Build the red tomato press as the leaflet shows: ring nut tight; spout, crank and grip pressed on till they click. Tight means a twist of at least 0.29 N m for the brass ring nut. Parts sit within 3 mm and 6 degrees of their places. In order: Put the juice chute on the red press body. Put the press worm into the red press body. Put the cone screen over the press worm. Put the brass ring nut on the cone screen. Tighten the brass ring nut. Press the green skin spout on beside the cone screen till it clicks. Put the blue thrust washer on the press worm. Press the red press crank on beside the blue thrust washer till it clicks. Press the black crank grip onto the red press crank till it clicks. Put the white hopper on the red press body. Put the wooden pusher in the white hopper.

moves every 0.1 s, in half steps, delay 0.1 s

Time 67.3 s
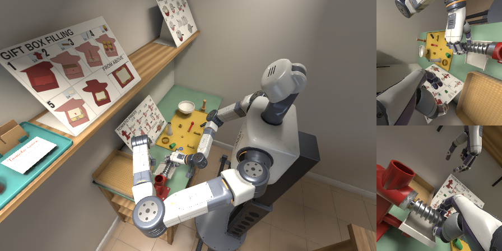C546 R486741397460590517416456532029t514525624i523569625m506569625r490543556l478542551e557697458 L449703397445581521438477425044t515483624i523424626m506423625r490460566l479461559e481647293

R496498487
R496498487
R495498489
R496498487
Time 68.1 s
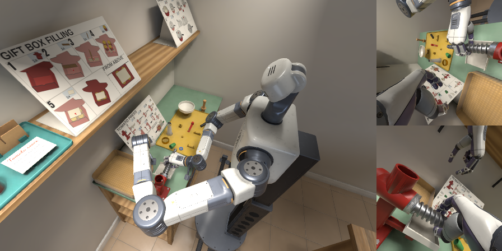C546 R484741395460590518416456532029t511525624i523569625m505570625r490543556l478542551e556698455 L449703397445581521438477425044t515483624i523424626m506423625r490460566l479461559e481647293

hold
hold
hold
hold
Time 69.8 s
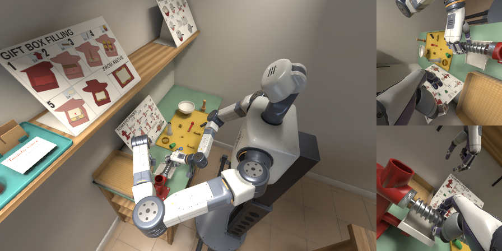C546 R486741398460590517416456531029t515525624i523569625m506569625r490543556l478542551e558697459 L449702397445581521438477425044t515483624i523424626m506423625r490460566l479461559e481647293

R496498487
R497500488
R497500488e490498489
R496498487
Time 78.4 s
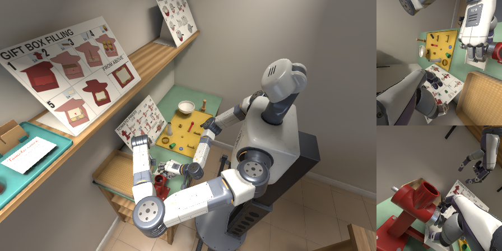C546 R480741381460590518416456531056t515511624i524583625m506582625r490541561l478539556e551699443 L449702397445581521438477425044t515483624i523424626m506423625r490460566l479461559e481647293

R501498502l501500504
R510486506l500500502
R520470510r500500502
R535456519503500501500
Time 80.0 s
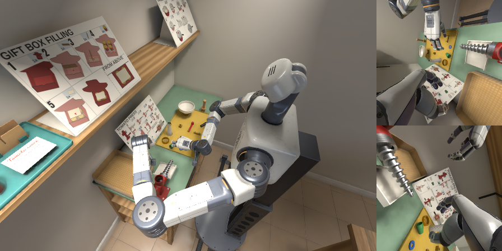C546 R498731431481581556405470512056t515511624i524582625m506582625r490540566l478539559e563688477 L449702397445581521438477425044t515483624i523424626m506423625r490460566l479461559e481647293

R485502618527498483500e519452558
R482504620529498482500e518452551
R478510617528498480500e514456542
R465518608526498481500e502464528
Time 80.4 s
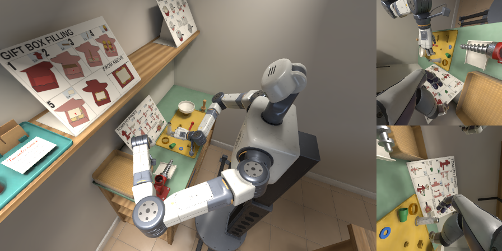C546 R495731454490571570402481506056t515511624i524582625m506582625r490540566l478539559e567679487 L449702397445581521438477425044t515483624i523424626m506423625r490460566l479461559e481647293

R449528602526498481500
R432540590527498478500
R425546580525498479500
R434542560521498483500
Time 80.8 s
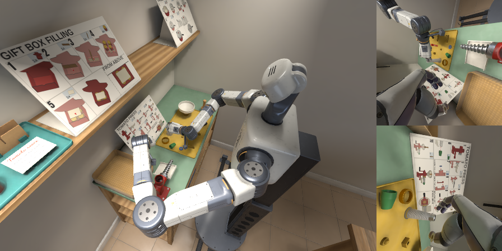C546 R484738473499558581400494502056t515511624i524582625m506582625r490540566l478539559e562676487 L449702397445581521438477425044t515483624i523424626m506423625r490460566l479461559e481647293

R455530539515500489500
R476516518
hold
R498500501500498500500
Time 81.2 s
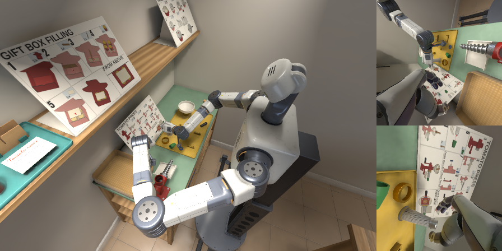C546 R478742479502553585400500502056t515511624i524582625m506582625r490540566l478539559e559677484 L449702397445581521438477425044t515483624i523424626m506423625r490460566l479461559e481647293

hold
hold
R500524513e500500500
R502546528
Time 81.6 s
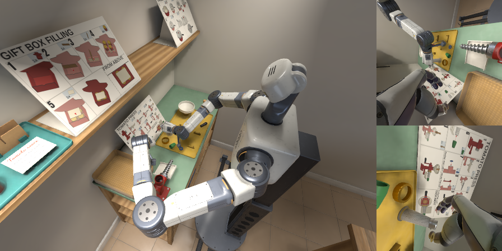C546 R478743479501553585400500502056t515511624i524582625m506582625r490540566l478539559e559676484 L449702397445581521438477425044t515483624i523424626m506423625r490460566l479461559e481647293

R502558537
R500556533498500501500
R500546527
R501536520
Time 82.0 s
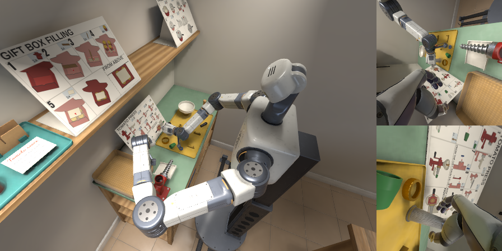C546 R478753486501553585400500502056t515511624i524582625m506582625r490540566l478539559e559680482 L449702397445581521438477425044t515483624i523424626m506423625r490460566l479461559e481647293

R502524513
R502514508
R500506504
hold
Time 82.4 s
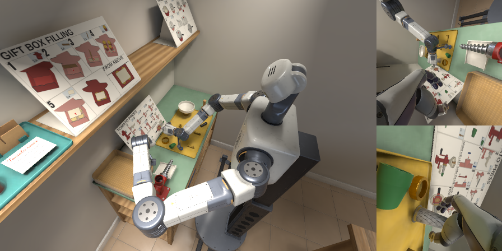C546 R478757488501553585400499502056t515511624i524582625m506582625r490540566l478539559e560681481 L449702397445581521438477425044t515483624i523424626m506423625r490460566l479461559e481647293

R500502500
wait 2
Rt500506500i500495500m500495500
hold
Ri500495500m500495500
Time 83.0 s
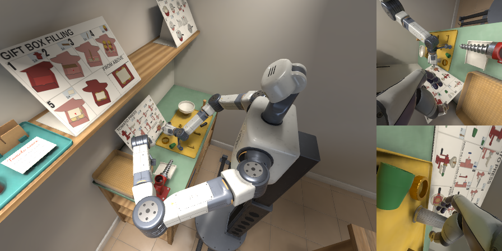C546 R478757488501553585400499502049t515515624i524579625m506579625r490540566l478539559e560681481 L449702397445581521438477425044t515483624i523424626m506423625r490460566l479461559e481647293

Rt500504500i500495500m500495500
Rt500504500i500495500m500495500
Ri500495500m500495500
Rt500503500i500495500m500495500
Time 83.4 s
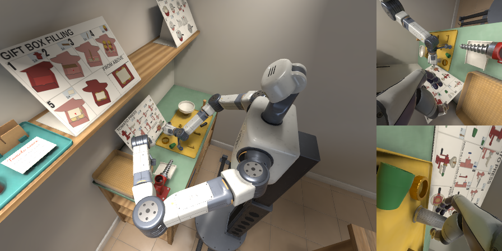C546 R478757488501553585400499502039t515519624i524573625m506573625r490540566l478539559e560681481 L449702397445581521438477425044t515483624i523424626m506423625r490460566l479461559e481647293

Rt500503500i500495500m500495500
Rt500503500i500495500m500495500
Rt500504500i500495500m500495500
Ri500501500m500495500
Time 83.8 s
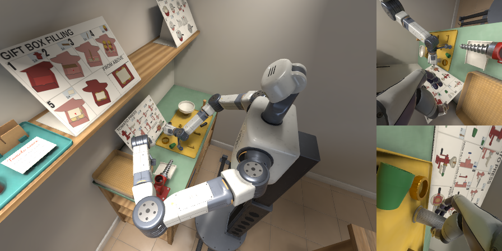C546 R478757488501553585400499502031t515522624i524568626m506568626r490540566l478539559e560681481 L449702397445581521438477425044t515483624i523424626m506423625r490460566l479461559e481647293

Rt499500500i500499500m500499500
Rt500511498i499494499m500495498r500501499l501500499
Rt502522494i499488497m500490495r500500497l501500497
Rt503530490i498485495m499486493
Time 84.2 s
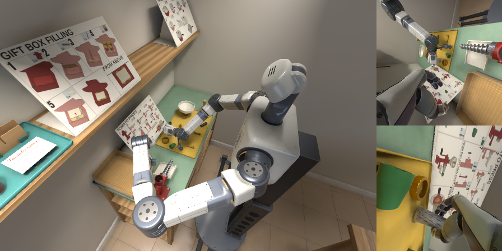C546 R478757488501553585400499502028t515523624i524567626m506566625r490540565l479539558e560681481 L449702397445581521438477425044t515483624i523424626m506423625r490460566l479461559e481647293

Rm499486494r500500497
R500492500t503529490i498485495m499485494r500500497l501500497
R500478500
R500456500497498504500r500500497e508474525
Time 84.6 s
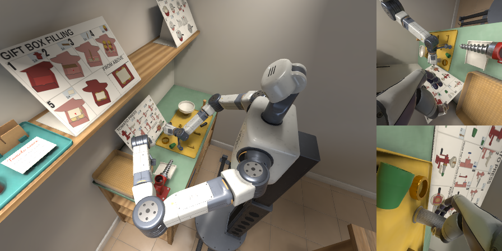C546 R478755488501553585400499502027t516524624i523566625m506566625r491540561l480539555e560680482 L449703397445581521438477425044t515483624i523424626m506423625r490460566l479461559e481647293

R502438499489496510500r500500497l500500498e520462542
R504428498482492518500e536458552
R506428499478490524500e548460555
R507432497475488527500r499501498l500501499
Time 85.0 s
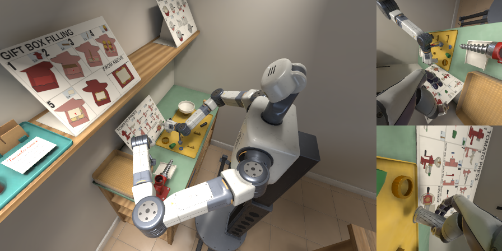C546 R478743487492561579401489498027t516524624i524566625m506566625r491540559l479539553e566673491 L449703397445581521438478425044t515483624i523424626m506423625r490460566l479461559e481647293

R509440491474486528500
R512450483471486527500
R516462473471488527500r500501499l500501499
R521474461468488526500
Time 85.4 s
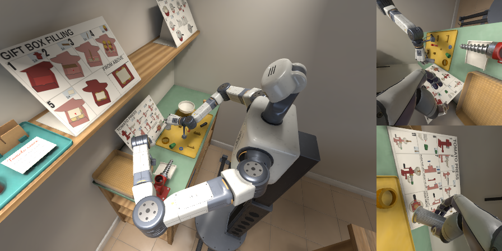C546 R480733484473571565405470493027t516524624i524566625m506566625r490541557l479540552e577668498 L449703397445581521438477425044t515483624i523424626m506423625r490460566l479461559e481647293

R524486449467488524500
R528494442467488524500t502529490r500502499l500501499
R528498438467488524500e535510503
R529500440469488524500e534510502
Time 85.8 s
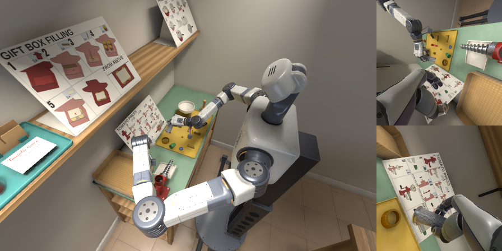C546 R484732472456577546412454494027t515524624i524566625m506566625r490542556l478541551e586670500 L449702397445581521438477425044t515483624i523424626m506423625r490460566l479461559e481647293

R528500438466488523500e531512501
R530502437466488523500
R530500437466486523500
R529500435468486522500
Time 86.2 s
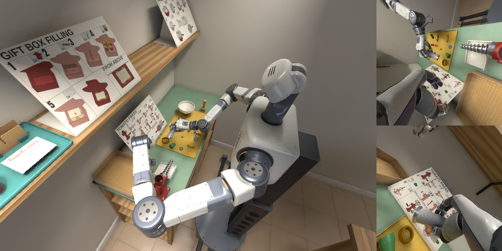C546 R489732459441577525420440499027t515524624i524566625m506566625r490543556l478542551e592673499 L449703397445581521438477425044t515483624i523424626m506423625r490460566l479461559e481647293

R529502435466486521500
R529502435465486519500
R529502435465486519500e516520488
R529502435465486519500e509520487
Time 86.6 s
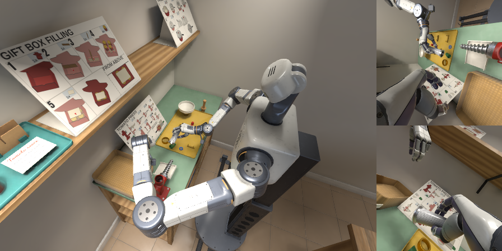C546 R494732446430572502429430506027t515524624i524566625m506566625r490543556l478542551e597677497 L449702397445581521438477425044t515483624i523424626m506423625r490460566l479461559e481647293

R528504433465484519500
R524510440465484519500
R522522449467484518500
R513534458468484516500
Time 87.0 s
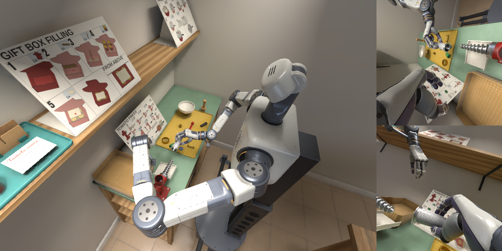C546 R499733434423560479437424516027t515524624i524566625m506566625r490543556l478542551e598682494 L449702397445581521438477425044t515483624i523424626m506423625r490460566l479461559e481647293

R502542463473486513500
R493536468481490507500
R491520471
R493506481
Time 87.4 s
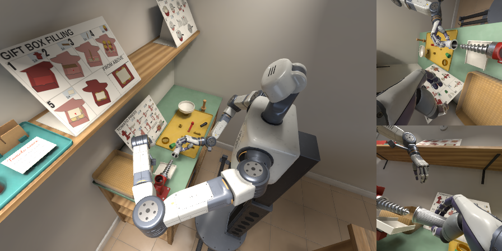C546 R499739426421552466440423522027t515524624i524566625m506566625r490543556l478542551e594688489 L449703397445581521438477425044t515483624i523424626m506423625r490460566l479461559e481647293

R496500491500500500500
R499500498
hold
hold
R499500498502502499500
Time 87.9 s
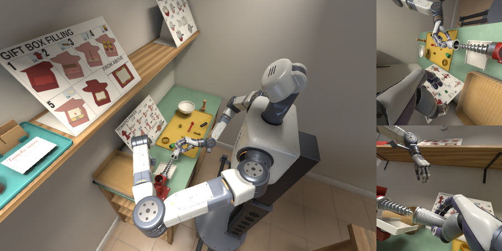C546 R498739425421552466440423522027t515524624i524566625m506566625r490543556l478542551e594689488 L449702397445581521438477425044t515483624i523424626m506423625r490460566l479461559e481647293

R497500495504504498500
R497500490505504497500
R497498488506504499500
R491498476
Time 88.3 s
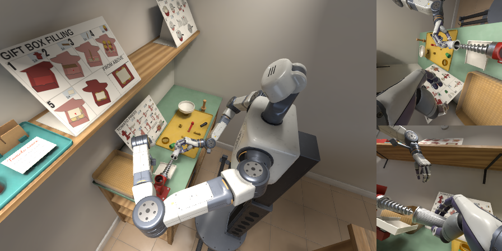C546 R498740424421554469439423521027t515524624i524566625m506566625r490543556l478542551e594690488 L449702397445581521438477425044t515483624i523424626m506423625r490460566l479461559e481647293

R486498460
R481500451e475522474
R480500450
R480500450
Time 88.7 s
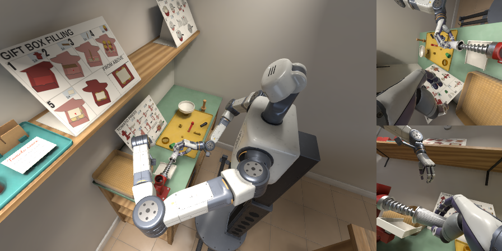C546 R495739417421554470440423521027t515524624i524566625m506566625r490543556l478542551e590694483 L449703397445581521438477425044t515483624i523424626m506423625r490460566l479461559e481647293

R480500450
R482500449
R480498450
R479498448
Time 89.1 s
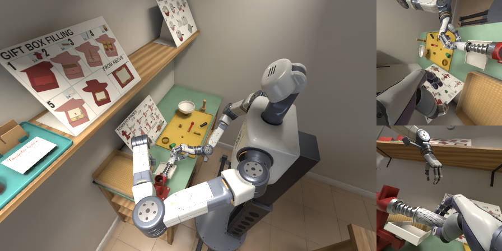C546 R491739407421554470440423521027t515524624i524566625m506566625r490543556l478542551e586698476 L449702397445581521438477425044t515483624i523424626m506423625r490460566l479461559e481647293

R481498451e474518468
R486500460
R489500472
R492500479t504529490m500486495
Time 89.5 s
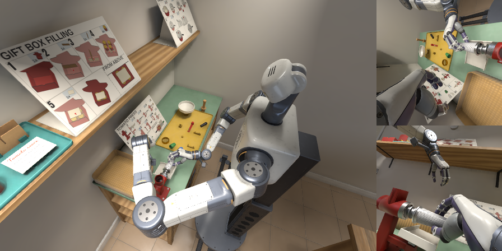C546 R488739399421554470440423521027t515524624i524566625m506566625r490543556l478542551e582701471 L449703397445581521438477425044t515483624i523424626m506423625r490460566l479461559e481647293

R495498480
R493500481
R492500479
R492500479
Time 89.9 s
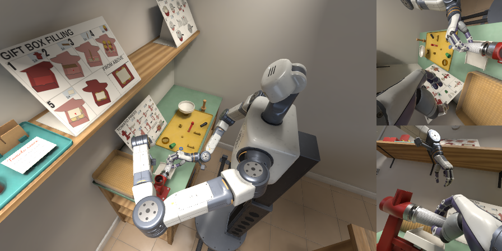C546 R486739395421554470440423521027t516524624i524566625m507566625r490543556l478542551e580703468 L449702397445581521438477425044t515483624i523424626m506423625r490460566l479461559e481647293

R493500481
hold
R497498495
hold
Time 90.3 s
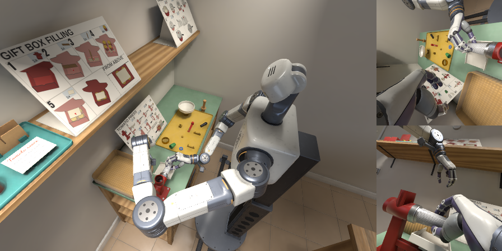C546 R485739393421554471440423521027t515524624i524566625m507566625r490543556l478542551e580704466 L449702397445581521438477425044t515483624i523424626m506423625r490460566l479461559e481647293

hold
R499500498500500500500
hold
hold
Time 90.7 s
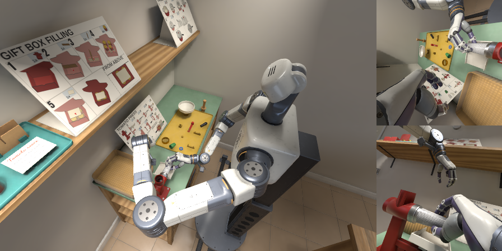C546 R485739393421554471440423521027t515524624i523566625m507566625r490543556l478542551e580704466 L449702397445581521438477425044t515483624i523424626m506423625r490460566l479461559e481647293

hold
Rt503525492i498487496m499488495
Rt501511498i499495499m499495498
Rt500499500i500501500m500501500
Rt500497500i500503500m500503500
Rt500496500i500505500m501505500
Rt501488500i500515500m500516500r500500503l500499503
Rt501485500r500499504
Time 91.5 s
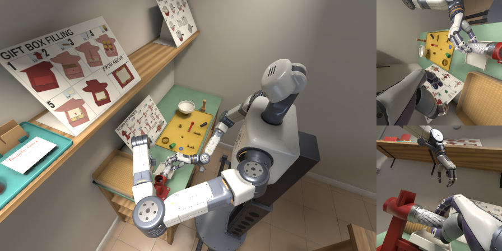C546 R485739392421554470440423521035t515520624i523571625m507570625r490543556l478542551e580704466 L449702397445581521438477425044t515483624i523424626m506423625r490460566l479461559e481647293

Rt500491500r500498507l501498506
Rt500498500l500499503
Rr499500503
Rr500500502l500500502
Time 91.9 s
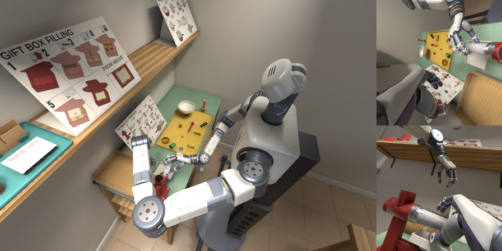C546 R485739392421554471440423521059t515509624i524583625m507583626r490541563l478540556e580704466 L449702397445581521438477425044t515483624i523424626m506423625r490460566l479461559e481647293

R512490501m500499500r500500502
R528478502r500499503
R544464508502500499500l501500502
R552454511504500498500
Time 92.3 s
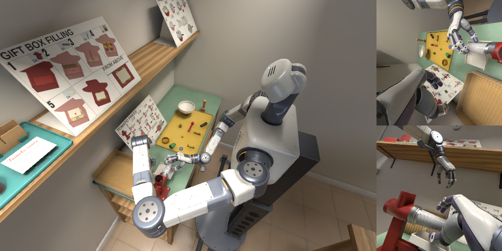C546 R488737393421554471440423521057t515510624i524583625m507583626r490540565l478540558e583703469 L449703397445581521438477425044t515483624i523424626m506423625r490460566l479461559e481647293

R536442520512500492500
R515434531523502487500e507468548
R489446552532502483500e491456555
R475472574535502481500e486448558
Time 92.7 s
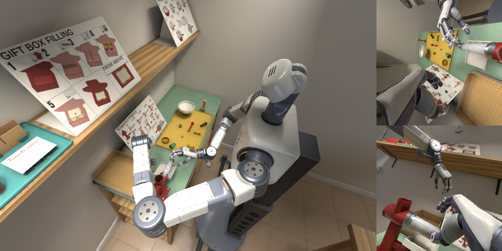C546 R494726397424561477435425514057t515510624i524583625m507583626r490540566l479539559e586697478 L449702397445581521438477425044t515483624i523424626m506423625r490460566l479461559e481647293

R466490592537502480500e486442560
R466496596537502480500e486440555
R469496597537502480500e485438552
R468498595537502480500e482438546
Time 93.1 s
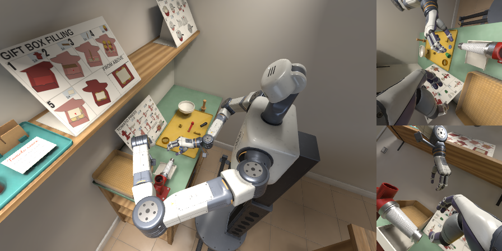C546 R489724415433574495426433497057t515510624i524583625m507583626r490540566l479539559e583686489 L449702397445581521438477425044t515483624i523424626m506423625r490460566l479461559e481647293

R467498593537502480500e481438540
R465498594536502478500e481440535
R466500596536502478500e479442530
R467500593537502480500e479446526
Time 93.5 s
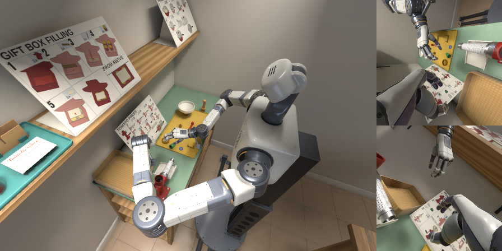C546 R483724434444582514417446484057t515510624i524583625m507583626r490540566l479539559e579675496 L449702397445581521438477425044t515483624i523424626m506423625r490460566l479461559e481647293

R468502591537502480500e476450518
R470508585537502480500e475458512
R472522576537504480500e469470504
R477538560537504480500
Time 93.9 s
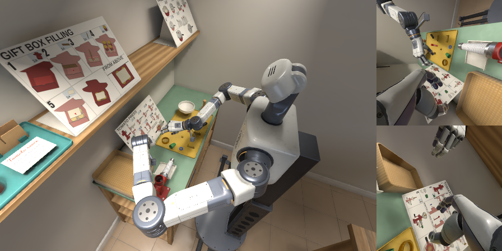C546 R477725452455582536411463473057t515510624i524583625m507583626r490540566l479539559e575666498 L449702397445581521438477425044t515483624i523424626m506423625r490460566l479461559e481647293

R481558540536502478500
R488576526536502478500
R490590511537502480500
R495600504537502480500e446542448
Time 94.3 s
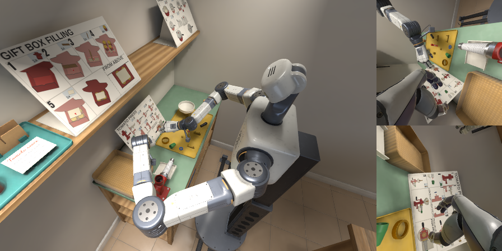C546 R474737461467577556407483469057t515510624i524583625m507583626r490540566l479539559e566670493 L449702397445581521438477425044t515483624i523424626m506423625r490460566l479461559e481647293

R497586499530502484500e454536451
R499564498523502487500e466526461
R499534498
R500514500505500497500
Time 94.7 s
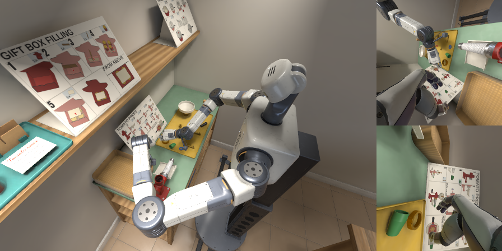C546 R474752461476568570405499468057t515510624i524583625m507583626r490540566l479539559e559675486 L449702397445581521438477425044t515483624i523424626m506423625r490460566l479461559e481647293

hold
hold
hold
hold
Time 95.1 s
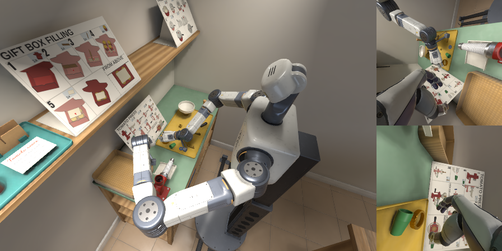C546 R474752461476567570405500468057t515510624i524583625m507583626r490540566l479539559e559675485 L449703397445581521438477425044t515483624i523424626m506423625r490460566l479461559e481647293

Rt500496501i500505501m499503500r500499503l500499501
Rt500489501i499513501m499510501r500498518l502496509
Rt500482499i498519499m498518500r498519546l500505534
Rt500482498i498517498m498520500r494555552l496534547
Rm498514499r498560537l492564534
